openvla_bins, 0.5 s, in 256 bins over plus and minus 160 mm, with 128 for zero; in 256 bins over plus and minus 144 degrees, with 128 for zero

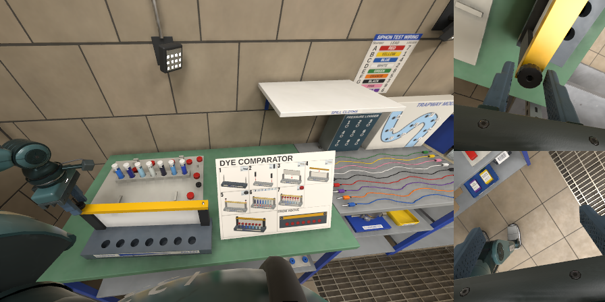R 400 448 358, 8 52 85, 96 19 -20, 110. L -456 167 509, 0 77 64, 28 61 -74, 35. Base. Head 15 40. Camera 1437, 0 -76 -64

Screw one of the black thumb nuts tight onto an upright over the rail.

128 128 128 128 128 128 255 128 128 128 128 84 92 82 128 128 128 128 128
